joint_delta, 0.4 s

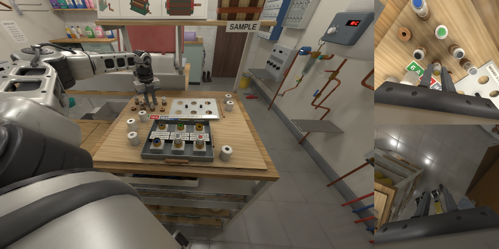R joints 92 62 -76 110 97 -104 63, 405 -276 145, 0 0 -100, -24 -97 0, 32. L joints 112 74 -121 73 -81 82 -114, 432 535 53, 0 0 -100, 93 -36 0, 21. Torso joints 406. Base. Head 38 41. Camera 107 51 397, 59 46 -66, 61 -79 0

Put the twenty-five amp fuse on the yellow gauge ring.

R500501500500500500500500 L510501506501497515501479 B500500500
